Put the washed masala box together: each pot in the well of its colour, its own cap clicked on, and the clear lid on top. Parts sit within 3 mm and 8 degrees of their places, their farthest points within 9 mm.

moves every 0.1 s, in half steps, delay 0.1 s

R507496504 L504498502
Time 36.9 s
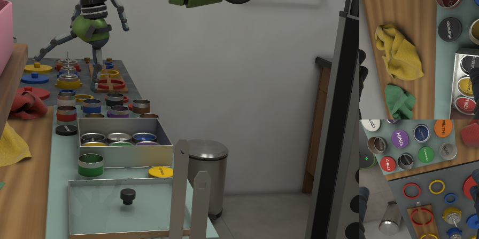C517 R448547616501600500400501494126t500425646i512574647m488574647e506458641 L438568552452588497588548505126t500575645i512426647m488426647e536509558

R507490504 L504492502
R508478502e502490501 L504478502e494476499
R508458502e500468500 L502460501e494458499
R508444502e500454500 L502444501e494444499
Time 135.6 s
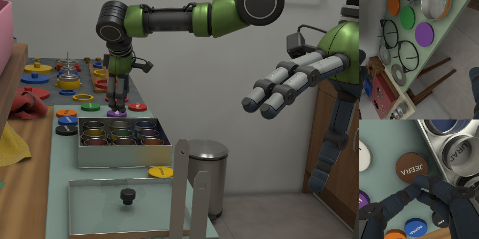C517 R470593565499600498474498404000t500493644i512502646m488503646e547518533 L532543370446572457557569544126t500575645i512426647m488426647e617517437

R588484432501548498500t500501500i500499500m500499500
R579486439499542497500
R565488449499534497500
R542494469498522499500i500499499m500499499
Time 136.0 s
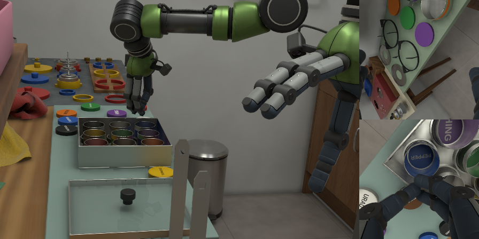C517 R483590554499600499450498414000t500493645i512502646m488503646e558520529 L532543370445572457557569544126t500575645i512426647m488426647e617517437

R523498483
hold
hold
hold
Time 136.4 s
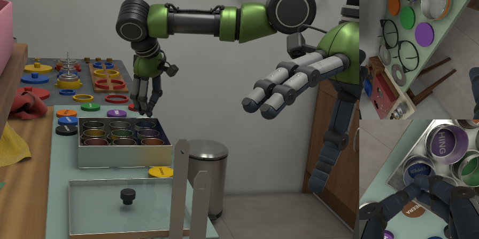C517 R487590551499600498444498417000t500493645i512502646m488503646e562521529 L532543370446572457557569544126t500575645i512426647m488426647e617517437

R496498491500492500500
R486498481500484500500t500493501i500509501m500508501
R473496467500472500500t500479502i500524502m500524502
R464496457502462501500t500468501i500528501m500529501
R461496451502456501500t500473500i500529500m500529500
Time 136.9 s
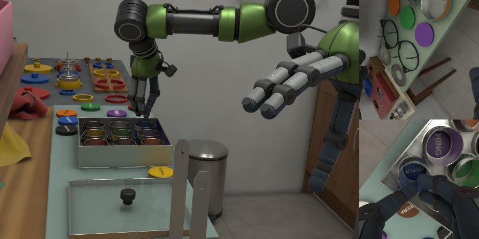C517 R485590549499600498450498414008t500486646i512511647m488511647e561521528 L532543370445572457557569544126t500575645i512426647m488426647e617517437

R461496451500454500500m500519499
R463496452500452500500
R462496454500452500500
R462496454500452500500
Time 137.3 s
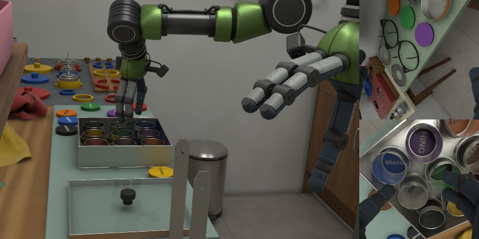C517 R477589540500600499476499403063t500459646i512539647m488539647e558520527 L532543370446572457557569544126t500575645i512426647m488426647e617517437

R463496455500452500500
R465496456500452500500
R465498456500452500500
R465496456499452502500
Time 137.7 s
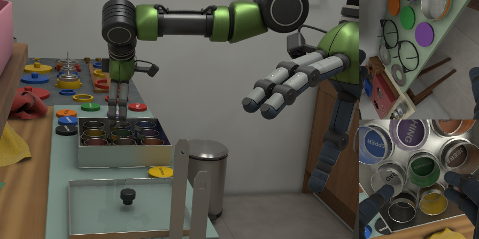C517 R471589533501600499503499400064t500459646i512540647m488540647e556520525 L532543370445572457557569544126t500575645i512426647m488426647e617517437

R465496456499452502500
R465496456499452502500
R465496456499452502500
R465498456499452502500
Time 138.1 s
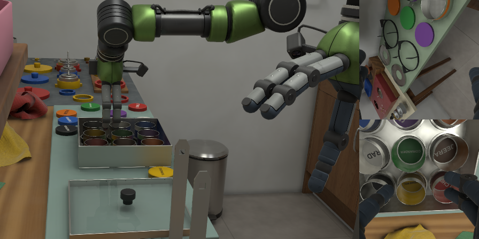C517 R465589525501600499530499405064t500459646i512540647m488540647e553519524 L532543370445572457557569544126t500575645i512426647m488426647e617517437

R465496456500452500500
R462496456502452501500
R462496454501452503500
R462498454499454502500
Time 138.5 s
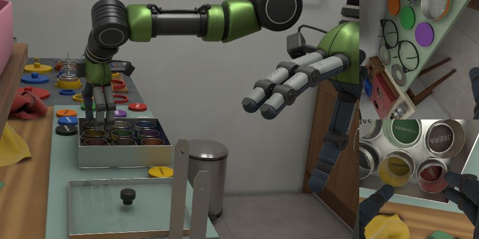C517 R458588518501600500555499416064t500459646i512540647m488540647e550519522 L532543370445572457557569544126t500575645i512426647m488426647e617517437

R461496451499454502500
R461496451500454500500
R461496451500454500500
R464496457499462502500
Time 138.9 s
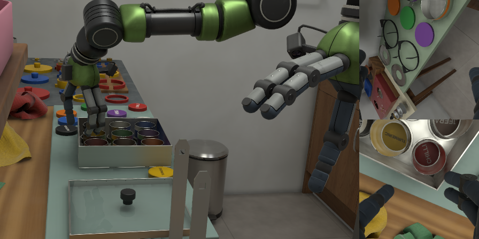C517 R452588510501600500575499434064t500459646i512540647m488540647e546517520 L532543370445572457557569544126t500575645i512426647m488426647e617517437

R473496467499470502500
R484496480
hold
R499498497500496500500
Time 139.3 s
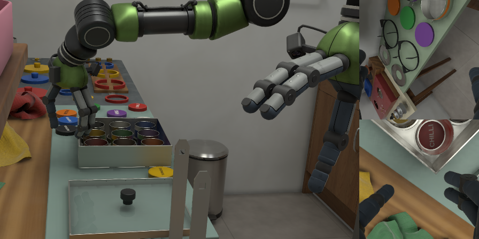C517 R447588505501600500584499446064t500459646i512540647m488540647e543516519 L532543370445572457557569544126t500575645i512426647m488426647e617517437

hold
hold
hold
B500497500
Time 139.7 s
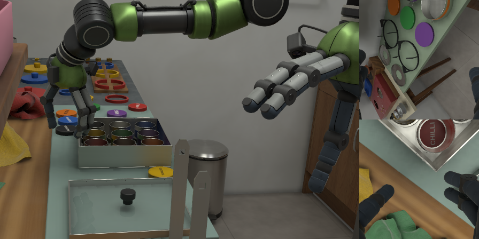C517 R447588505501600500585499447064t500459646i512540647m488540647e543516519 L532543370445572457557569544126t500575645i512426647m488426647e617517437

B500490500
B499479500
B499468500
B499458500
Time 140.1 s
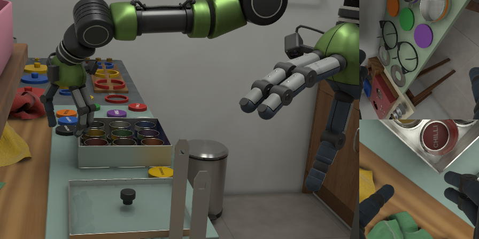C517 R446587508501600501585500447064t500459646i512540647m488540647e542516523 L531543373445572457557569544126t500575645i512426647m488426647e617517441

B499451500
B498445500
B498440500
B498437500
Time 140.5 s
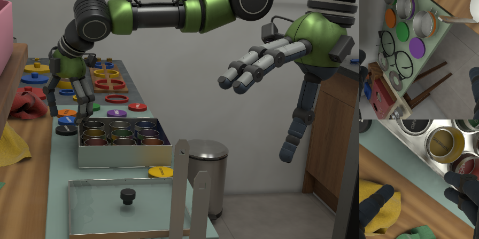C517 R442588533501600500585499447064t500459646i512540647m488540647e538516550 L527543398445572457557569544126t500575645i512426647m488426647e612517468

B498437500
B498439499
B499442499
B499447500
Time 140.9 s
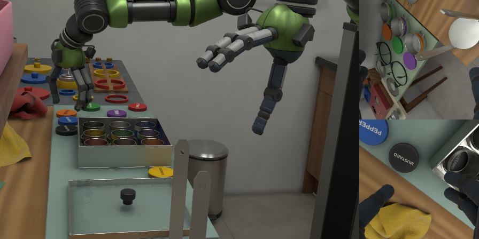C517 R437588560501600500585499447064t500459646i512540647m488540647e533516577 L522543425445572457557570544126t500575645i512426647m488426647e607517494

B499454500
B499462500
B499472500
B499483500
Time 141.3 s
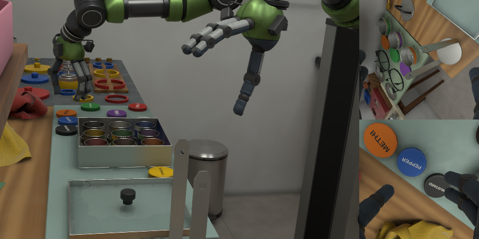C517 R433588579501600500585499447064t500459646i512540647m488540647e529516593 L518542444446572457557570544126t500575645i512426647m488426647e604517511

B500493500
hold
hold
hold
